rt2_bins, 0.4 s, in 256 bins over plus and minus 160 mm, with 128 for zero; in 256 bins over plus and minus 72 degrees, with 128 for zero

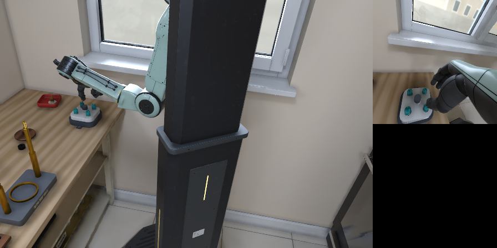R 519 232 155, 33 12 -94, 41 -91 3, 38, tips 19 28 149, 31 85 150, 8 85 150, -13 48 80. Base. Camera -738 393 841, 73 -39 -56, -43 -90 8

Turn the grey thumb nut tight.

0 93 109 151 147 91 113 171 128 128 128 128 128 128 128 128 128 128 128 128 128 128 128
